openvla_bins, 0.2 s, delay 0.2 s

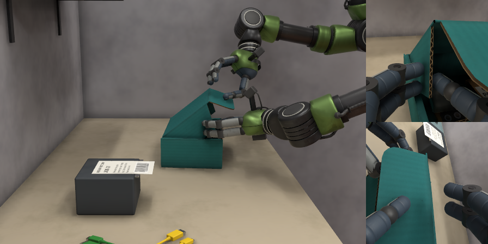R 99 -90 1153, -60 59 -54, -64 -76 -13, 36, tips 0 -27 145, 12 27 146, -12 26 146. L 66 11 1079, -92 9 39, 36 -21 91, 7, tips 0 12 145, 12 -12 145, -12 -12 146. Base. Camera 363, 0 -97 -23

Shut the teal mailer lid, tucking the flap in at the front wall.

128 128 128 128 128 128 75 128 128 128 128 128 128 128 128 128 128 128 128 128 128 128 43 128 128 128 128 129 129 128 128 128 128 128 128
